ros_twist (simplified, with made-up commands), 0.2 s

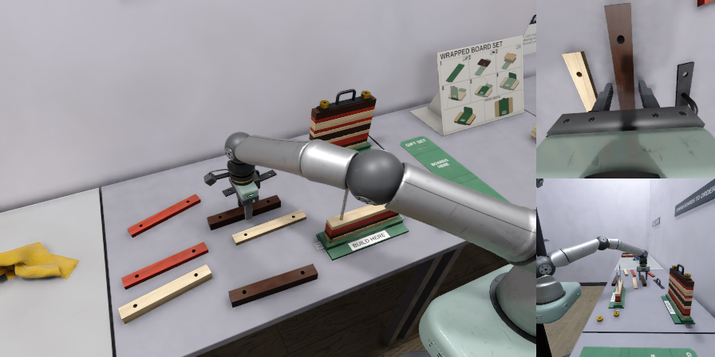R 591 431 27, 0 0 -100, 100 2 0, 46. Camera -69 631 777, 68 -28 -68, -39 -92 -1

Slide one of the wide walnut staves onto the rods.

twist: {linear: {x: 0.000, y: 0.000, z: 0.000}, angular: {x: 0.00, y: 0.00, z: 0.00}}
gripper: {position: 0.006}
